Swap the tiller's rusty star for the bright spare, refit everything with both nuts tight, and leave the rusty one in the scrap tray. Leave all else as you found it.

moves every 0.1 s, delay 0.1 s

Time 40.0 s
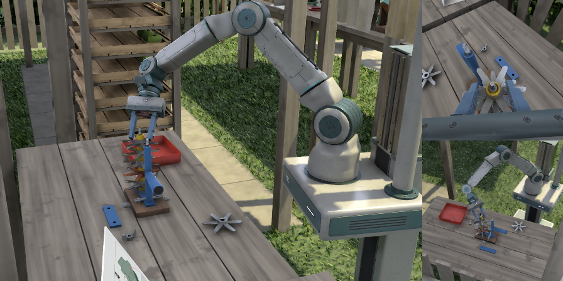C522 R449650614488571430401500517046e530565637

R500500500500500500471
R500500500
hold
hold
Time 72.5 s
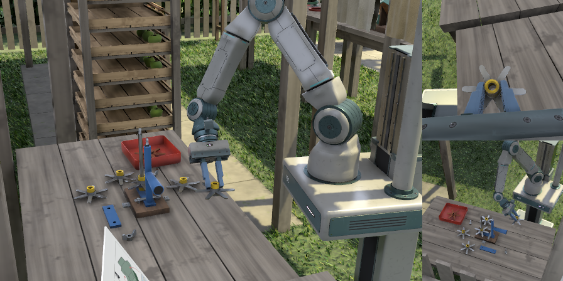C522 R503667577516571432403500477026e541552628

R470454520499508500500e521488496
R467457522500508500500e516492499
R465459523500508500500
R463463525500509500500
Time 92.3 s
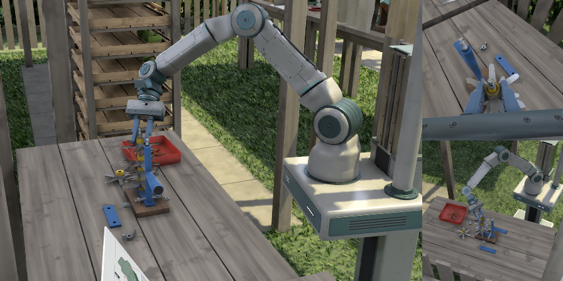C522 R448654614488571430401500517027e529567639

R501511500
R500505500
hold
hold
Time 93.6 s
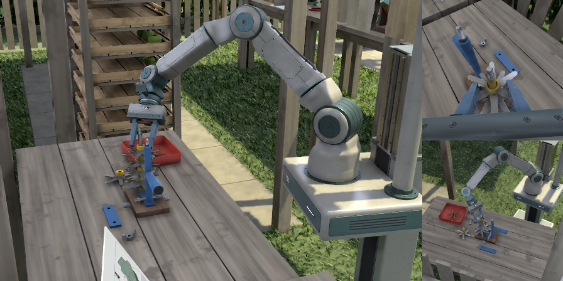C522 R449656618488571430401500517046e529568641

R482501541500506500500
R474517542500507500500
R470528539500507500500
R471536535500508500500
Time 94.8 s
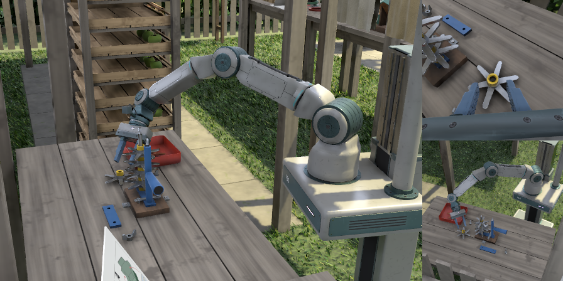C522 R429686649471571436409500541046e516601654

hold
hold
R498504496
R496508492
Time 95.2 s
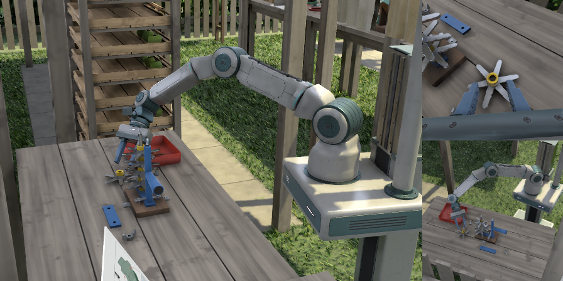C522 R429686649470571436409500542046e516601654

R494514486
R494516485
R495514487
R497508493
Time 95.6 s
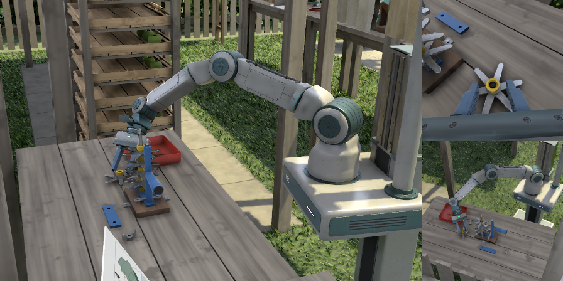C522 R427692643470571436409500542046e514604653

R498503497
hold
hold
R500500500500500500471
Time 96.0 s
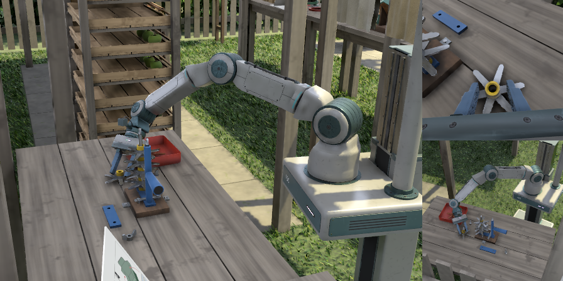C522 R426693642470571436409500542046e513605652

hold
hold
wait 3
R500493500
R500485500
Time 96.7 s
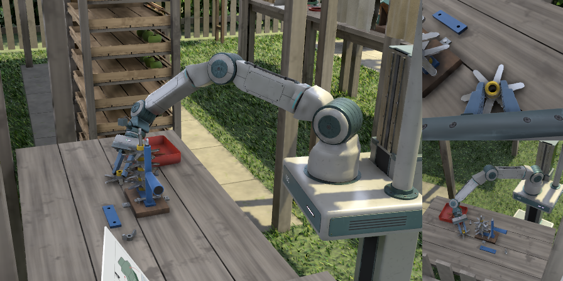C522 R426693642470571436409500542026e513605652

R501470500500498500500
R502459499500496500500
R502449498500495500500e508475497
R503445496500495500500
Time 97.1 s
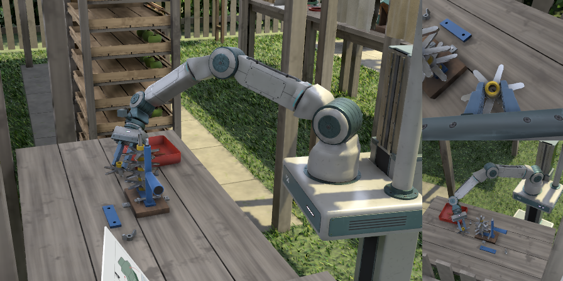C522 R426683642472571435408500540026e515599651

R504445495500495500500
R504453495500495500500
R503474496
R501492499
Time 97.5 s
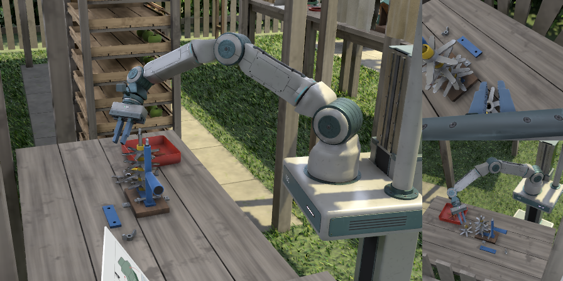C522 R428662640476571434406499533017e518589649

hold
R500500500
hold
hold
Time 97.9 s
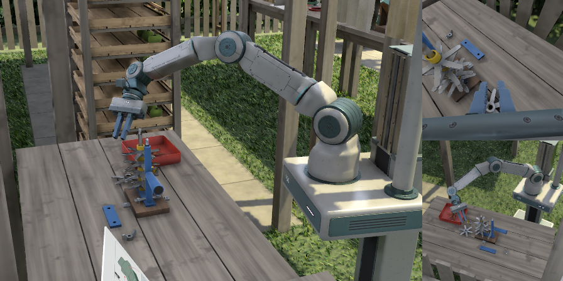C522 R428660640477571433405500532017e518588648

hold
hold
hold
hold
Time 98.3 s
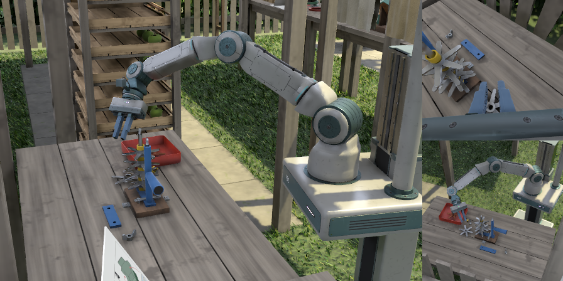C522 R428660640477571433405500532017e518588648

hold
R502507502500500500529
R505516505
R509530510
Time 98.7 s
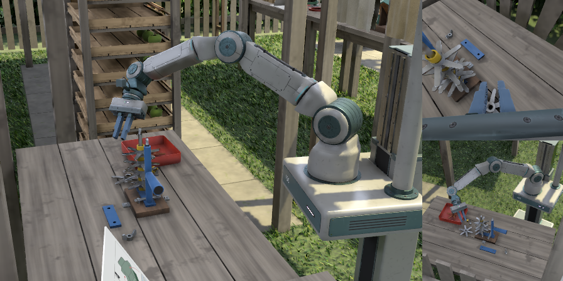C522 R428660640477571433405499532027e518588648

R511540513500501500500
R513547515
R513547515
R510537512
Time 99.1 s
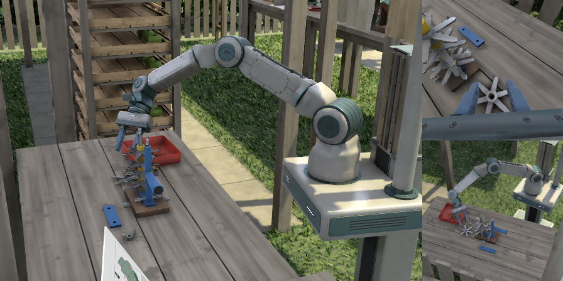C522 R432675645476571434406500533046e518594653

R507524508
R503510504500501500500
hold
R500500500
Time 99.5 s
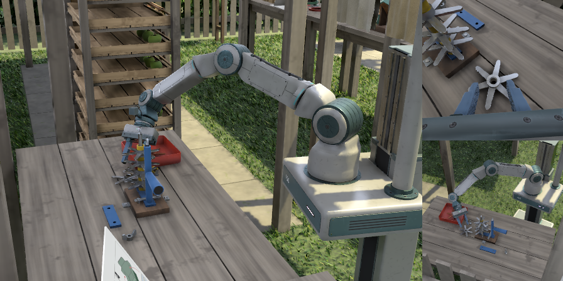C522 R435686648476571433406500533046e518599656

hold
hold
R498504496
R497508492
R495514486
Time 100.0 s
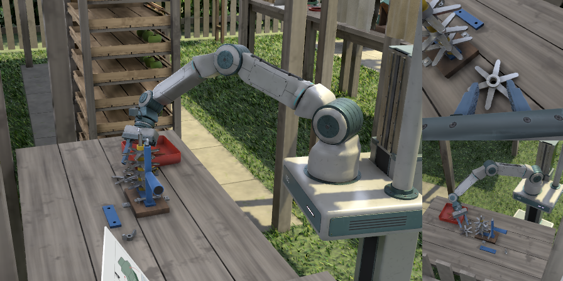C522 R435687648476571434406500534046e518600656

R494516484
R495514487
R497509492
hold
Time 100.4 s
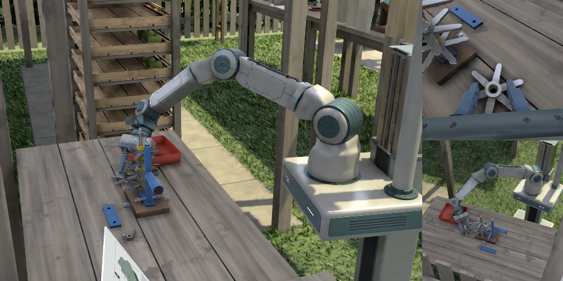C522 R433693642476571433406500534046e516603654

hold
hold
R500500500500499500471
hold
R500500500500500500500
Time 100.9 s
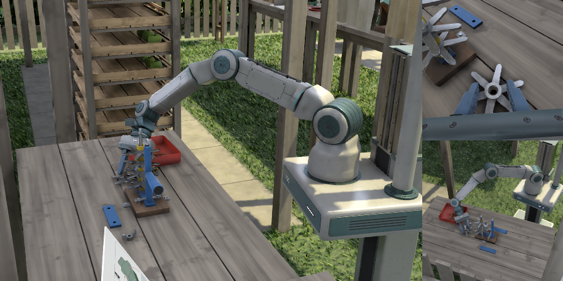C522 R433693642476571433406500534042e515603654

hold
hold
hold
R500492500
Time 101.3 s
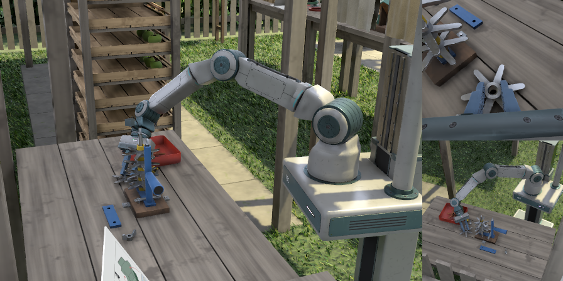C522 R433693642476571433406500534026e515603654

R500481500
R500463500500499500500
R501451499500498500500
R501442499500498500500
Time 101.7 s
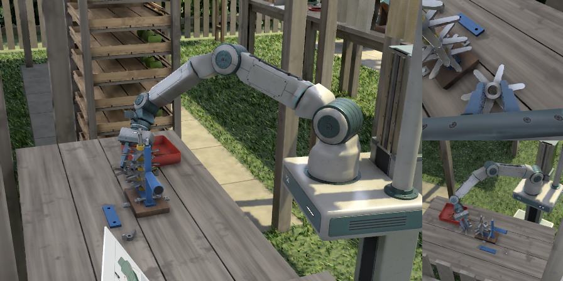C522 R433684642477571433406500533026e516599653

R502440498500498500500
R502440497500498500500
R502441496499498500500
R502441495499498500500
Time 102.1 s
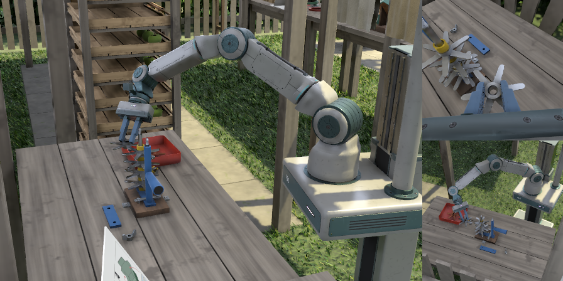C522 R434660641479571433405500530026e521585649

R503440495500498500500
R504441493500498500500
R505441492500498500500
R505442491499498500500
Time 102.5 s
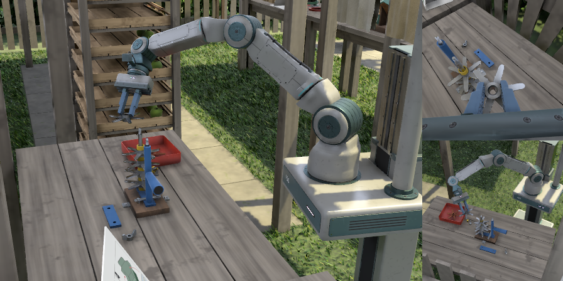C522 R435636638480571432404500528026e525575645

R506441490500498500500
R507442488500498500500
R508442486500498500500
R509444483499498500500
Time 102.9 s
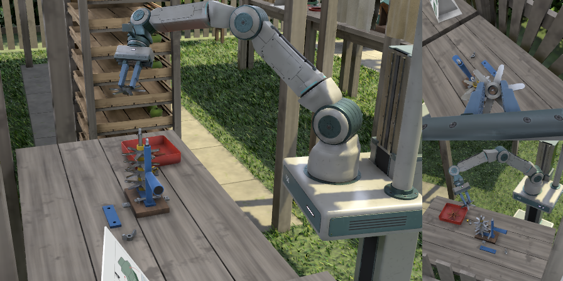C522 R438613634482571432403500525026e529568640

R510447481499498500500
R513455477500498500500
R515467474500498500500
R515490474e519481490
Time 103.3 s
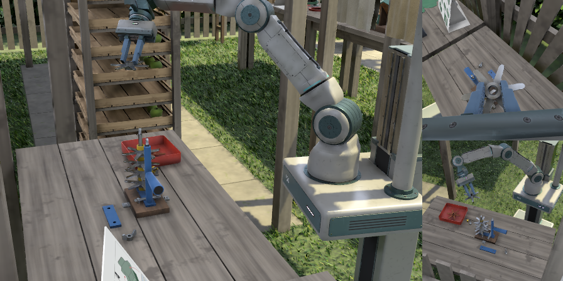C522 R442593626484571432403500523026e532562635

R513513477499498500500e518484493
R510536483e513489496
R508549486500498500500
R506557491501498500500
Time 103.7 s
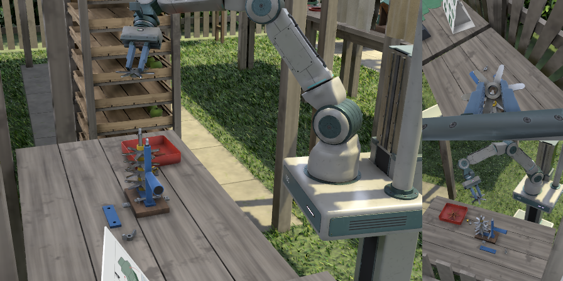C522 R447600617486570430402500521026e539555632

R505558494500498500500
R503558497500498500500
R502554498
R501541499501499500500
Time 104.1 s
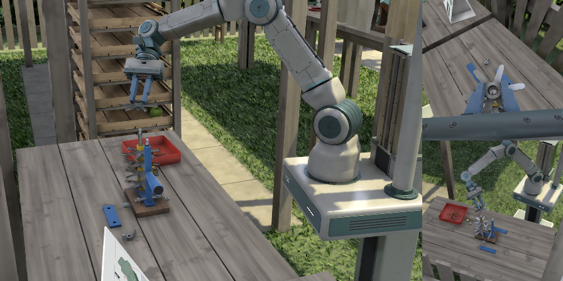C522 R448621615487570430402500518026e538556633

R501527500500499500500
R500513501
hold
R500499500
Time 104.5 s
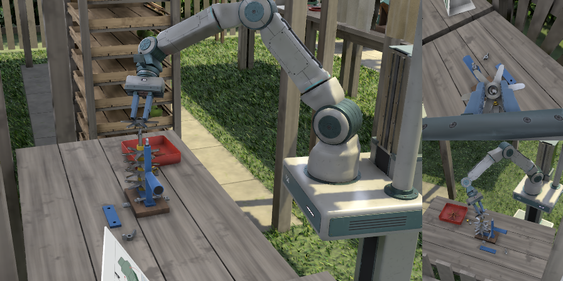C522 R448634614488570430401500517026e534560635

hold
hold
hold
R500505500
R500510500
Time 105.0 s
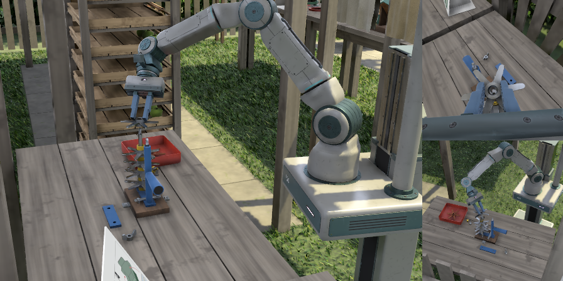C522 R448634614488571430401500517026e535560635

R500516501
R500519501
R501521500
R500520500
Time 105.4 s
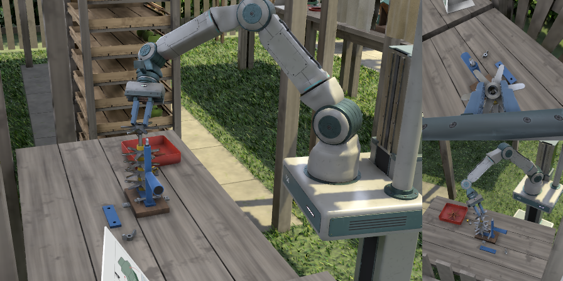C522 R448640615488571430401500517026e533561636

R500519500
R500518500
R501514500
R501508500
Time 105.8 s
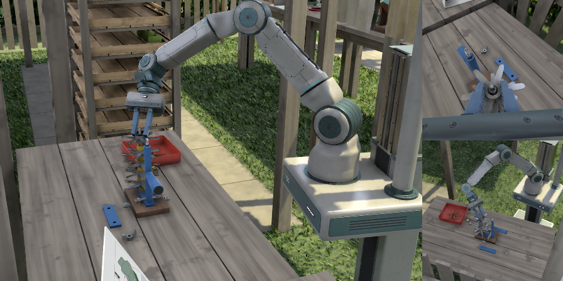C522 R448648614488571430401500517026e530564637

R500503500
R500501500
hold
hold
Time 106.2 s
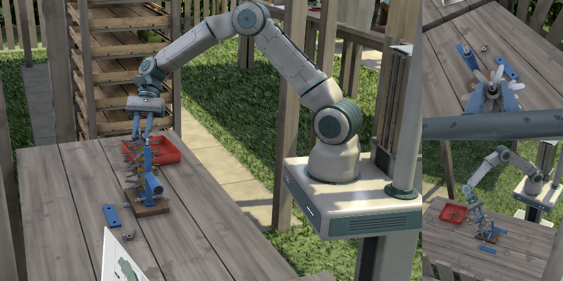C522 R448650614488571430401500517026e530565638

hold
R500500500500500500520
hold
hold
hold
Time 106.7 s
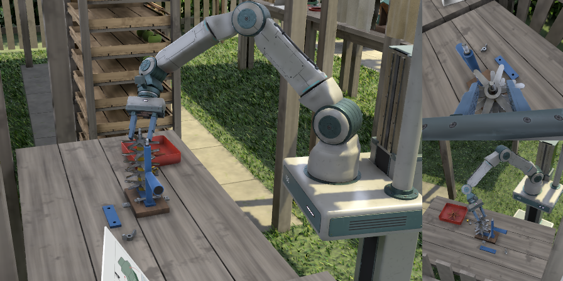C522 R449650614488571430401500517046e530565638

R500498502
R501493507
R503487514502498500500
R505482521505495499500
R506483526509491499490
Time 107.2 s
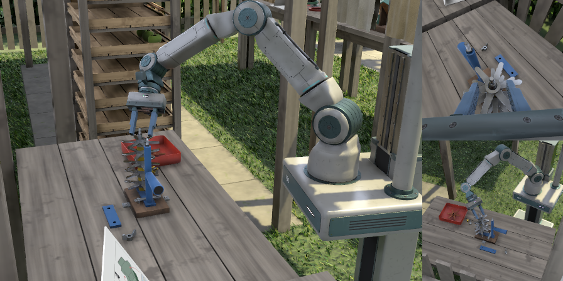C522 R449647618489572431401500515046e531564638

R506491531512488499500
R506503532513486499500
R505514531513485500500
R504522529513486501500e490512504
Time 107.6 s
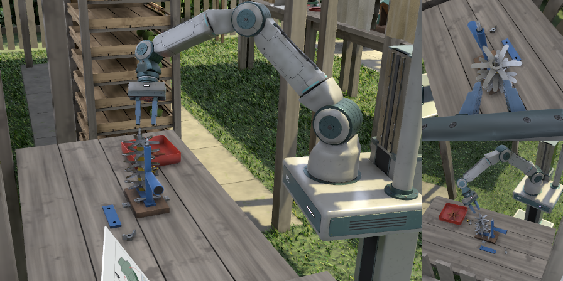C522 R452645630501582443400500498036e530565637

R504527526513486501500e491511503
R503529524514486502500
R502530522514486503500
R502530520513486503500
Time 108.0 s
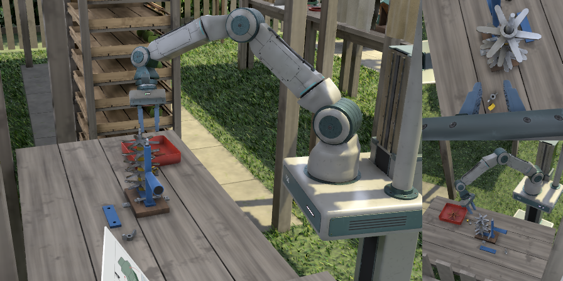C522 R453655641509591460402500478036e526569638

R502530520513486504500
R501531519513486505500
R501531518513486506500
R500531517512486506500
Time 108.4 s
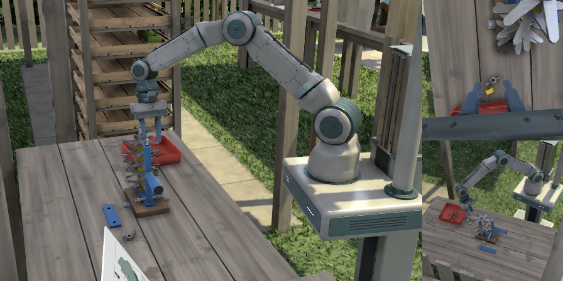C522 R454668649509597479408500460036e523571637

R500531516512486506500
R500532515512486507500
R499532513511486508500
R499530512510487508500
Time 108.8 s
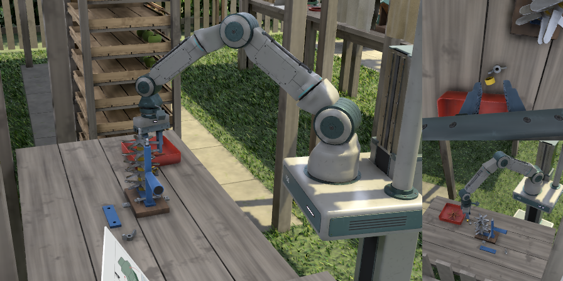C522 R454681655503600496418500442036e521573635

R499524510508489506500
R499517506506492505500
hold
R500502500
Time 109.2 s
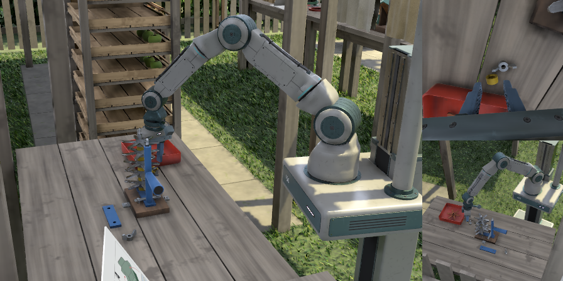C522 R453690659494600506427500432036e520574634

R500500500500500500500
hold
hold
R500504500500498500500
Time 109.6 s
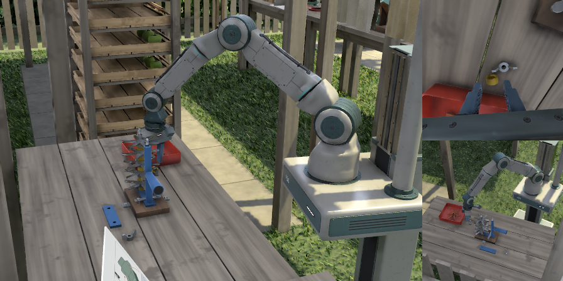C522 R453690659494600506427500431036e520574634

R501510500500496500500
R501515501
R500516500
R500513500
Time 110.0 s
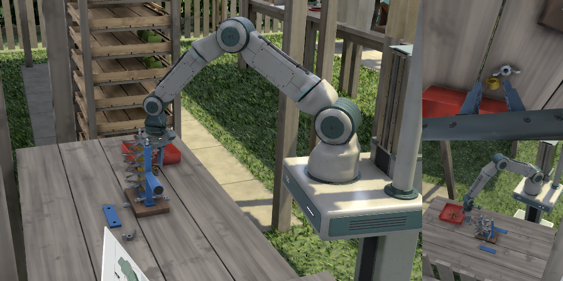C522 R453695659494600506430500429036e519576635

R500509500
hold
R500501500
R500500500500500500477
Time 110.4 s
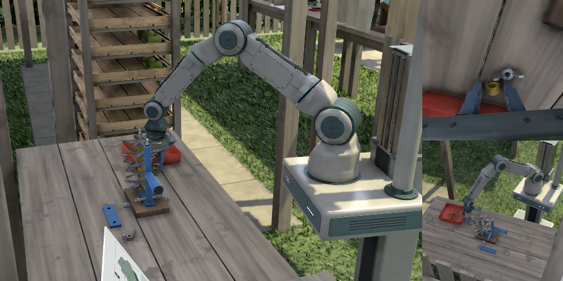C522 R453698659494600506430500429036e517578636

hold
hold
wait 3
R500492500
R500483499
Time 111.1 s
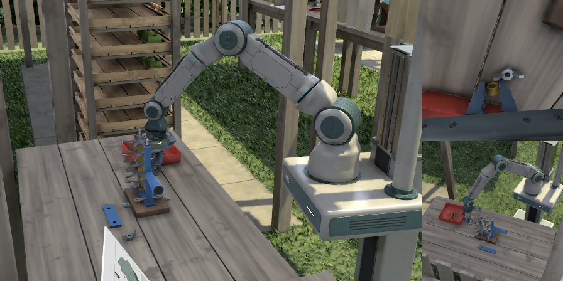C522 R453698659494600506430500429021e517578636

R501476499497503497500
R502475498494507494500e507495507
R501474497491510492500
R502475495489512491500
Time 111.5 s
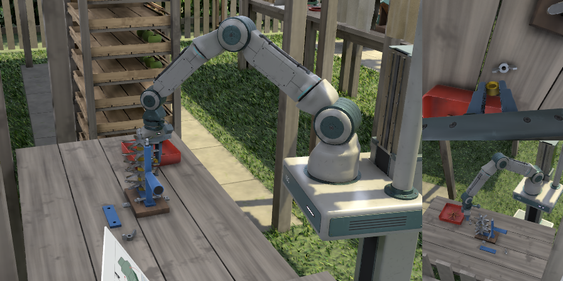C522 R454688658499600501426500433021e520575636

R502477491487512490500
R502478490487513490500
R501477489487513491500
R501476488486513492500
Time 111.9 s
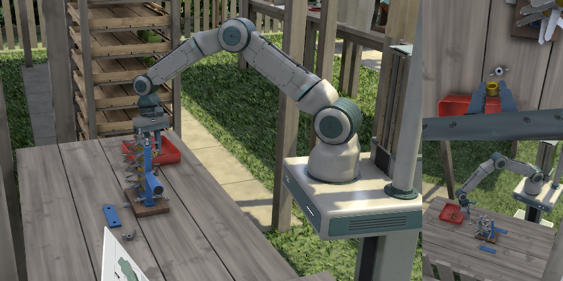C522 R454680655510598485416500445021e520577640

R501477488486512493500
R501477488486512494500
R500477486485513494500
R499477485485513494500
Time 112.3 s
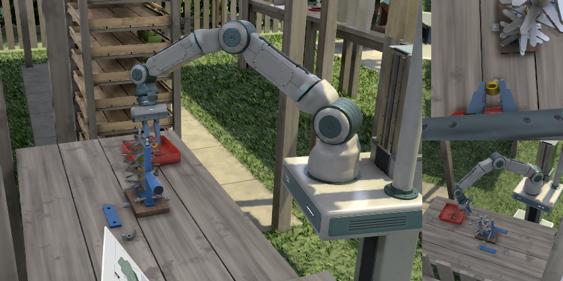C522 R455669650515591462407500463021e521579643

R499478485485512495500
R498477485485512496500
R498477485484513497500
R498477484484513497500
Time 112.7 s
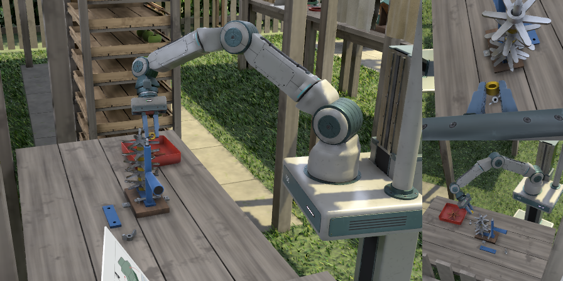C522 R454660644512580442402500479021e522580647

R498478483484513498500
R498478483485513499500
R497479483485513500500
R497478483484512500500
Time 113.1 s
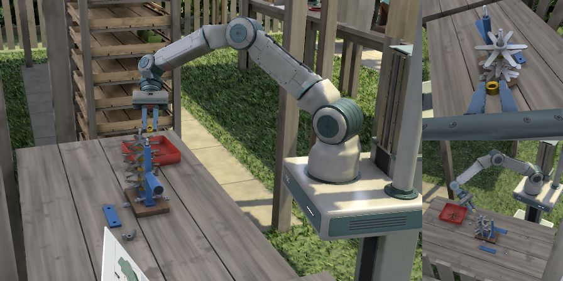C522 R453651637502566425400500498021e526578650

R496479482484512501500
R496480482484513501500
R496480480485513502500
R496482480485512503500
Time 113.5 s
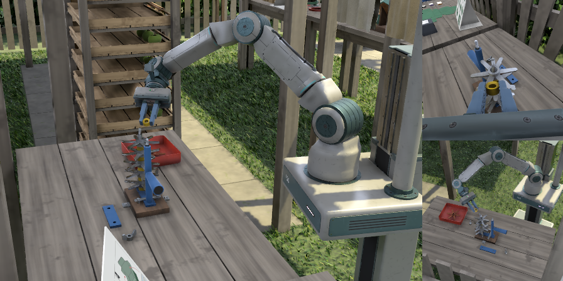C522 R451642630487547413401500515021e532575653

R496484479485512504500
R496486479485513504500e515494509
R496490478485513505500
R496494478485512505500
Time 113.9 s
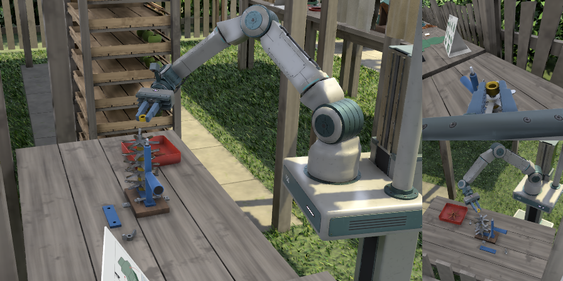C522 R450636621469528409405500532021e538571655

R496501482487511505500
R497506487490509504500
R499506494494506503500
hold
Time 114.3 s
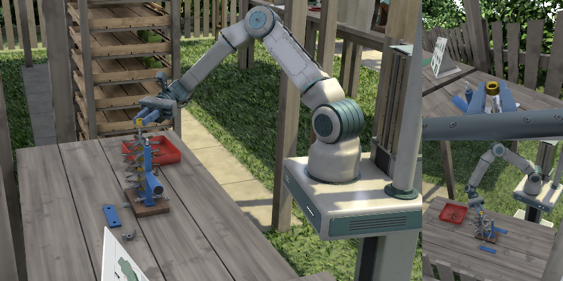C522 R448637615455510411411500545021e541572660

hold
hold
R499501501
R499502501
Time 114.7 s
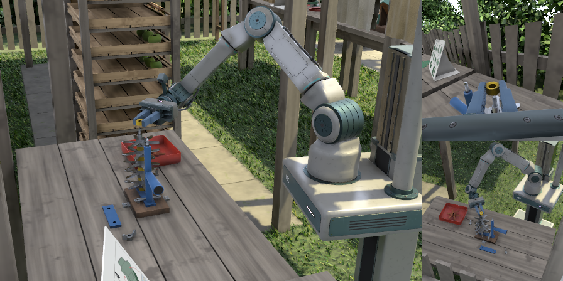C522 R448637615454509412411500546021e541573660

R500505501
R500508500
R500512500
R500515500
